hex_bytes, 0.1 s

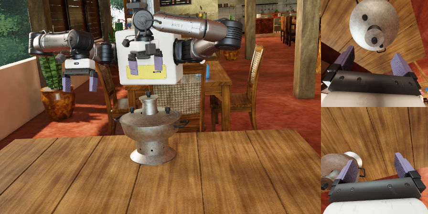R -307 237 1146, -7 95 -30, -97 0 25, 94. L -63 188 1174, 0 100 0, 81 0 58, 94. Base. Camera 526, -2 27 96, 100 7 0

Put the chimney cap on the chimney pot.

80080080080080080000B8007FE7A5800800800001800800800
